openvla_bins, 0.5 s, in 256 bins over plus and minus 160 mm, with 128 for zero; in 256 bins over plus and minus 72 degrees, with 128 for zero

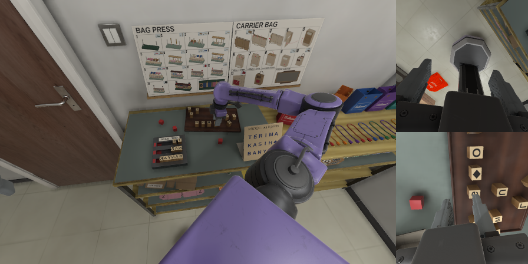R 102 -61 815, -2 54 84, -14 -83 53, 34. L -394 132 254, 0 63 78, 69 -56 45, 94. Head -46 51. Camera 687, 0 -63 -78

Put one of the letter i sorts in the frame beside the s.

189 102 165 133 127 128 92 128 128 128 128 128 128 255 128 128
